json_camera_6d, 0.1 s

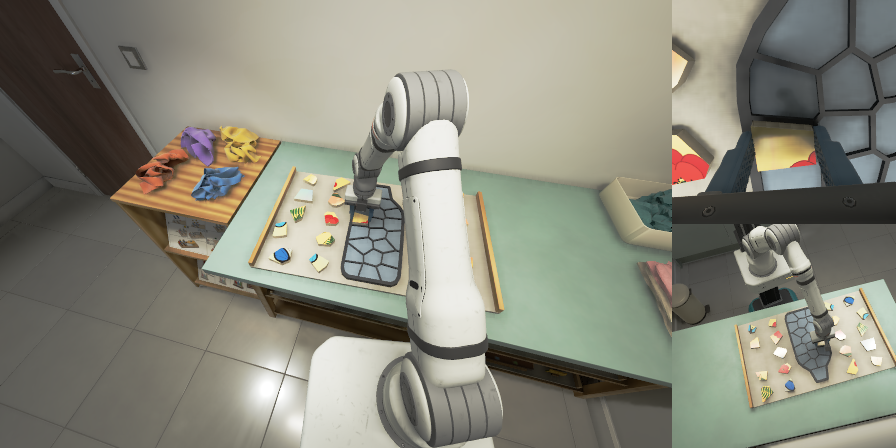R 86 -26 913, 0 61 79, 98 15 -12, 50. Base. Camera 739, 0 -62 -79
{"arm": {"position": [0.086, -0.026, 0.913], "rotation": [0.198, -0.774, 0.601, 0.980, 0.154, -0.124], "gripper": 0.050}, "base": [0.000, 0.000, 0.000]}

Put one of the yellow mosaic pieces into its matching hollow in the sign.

{"arm": {"position": [0.086, -0.026, 0.914], "rotation": [0.198, -0.775, 0.601, 0.980, 0.154, -0.124], "gripper": 0.064}, "base": [0.000, 0.000, 0.000]}
